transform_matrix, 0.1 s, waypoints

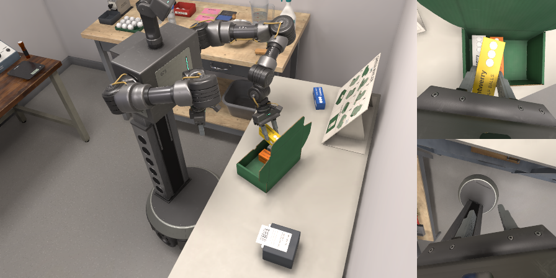R 247 -8 142, 0 0 -100, 62 -79 0, 50. L 530 129 132, 39 -14 -91, -34 -94 0, 43. Base. Camera 1085 -848 1292, -48 50 -72, 79 61 -11
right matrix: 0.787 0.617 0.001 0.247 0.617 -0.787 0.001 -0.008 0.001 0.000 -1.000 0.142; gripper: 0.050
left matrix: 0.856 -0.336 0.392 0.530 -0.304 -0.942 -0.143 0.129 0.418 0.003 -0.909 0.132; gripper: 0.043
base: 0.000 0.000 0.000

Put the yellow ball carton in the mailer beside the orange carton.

right matrix: 0.794 0.608 0.003 0.247 0.608 -0.794 0.002 -0.008 0.004 0.000 -1.000 0.141
left matrix: 0.873 -0.271 0.406 0.536 -0.246 -0.962 -0.114 0.098 0.422 -0.001 -0.907 0.132; gripper: 0.033
